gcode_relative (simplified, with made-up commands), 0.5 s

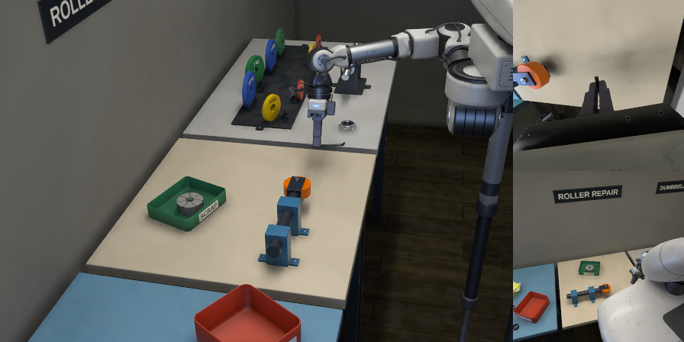R 577 -254 98, 7 31 -95, -17 -93 -32, 5. Base. Camera 674 1361 984, 4 -86 -52, -100 -2 -5

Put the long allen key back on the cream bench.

G91 G1 X-19.6 Y-26.7 Z-50.6 A-15.4 B2.5 C4.9 S0.0
